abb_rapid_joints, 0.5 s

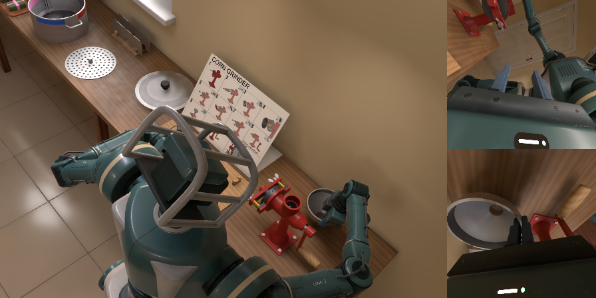R joints 73 24 -80 61 87 -84 95, 559 -141 880, -10 18 -98, -86 -50 0, 4. L joints -27 48 18 110 140 -86 -32, 279 250 993, 1 -100 0, -52 -1 86, 46. Torso joints 424. Base. Camera -306 -402 2154, 49 42 -76, 74 -67 10
T_ROB_R: MoveAbsJ [72.8,24.5,-80.0,61.3,87.3,-83.5,94.6], vmax, fine, tool0;
T_ROB_R: g_MoveTo 4.0;
T_ROB_L: MoveAbsJ [-26.7,47.6,17.6,110.2,140.0,-85.5,-31.5], vmax, fine, tool0;
T_ROB_L: g_MoveTo 45.7;
Set_torso [423.6];
Set_base [0.0,0.0,0.0];

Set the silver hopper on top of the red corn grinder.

T_ROB_R: MoveAbsJ [78.1,29.4,-79.4,72.7,90.6,-88.0,104.5], vmax, fine, tool0;
T_ROB_R: g_MoveTo 0.0;
T_ROB_L: MoveAbsJ [-26.7,47.6,17.5,110.1,140.0,-85.6,-31.6], vmax, fine, tool0;
Set_base [0.0,-0.2,0.0];
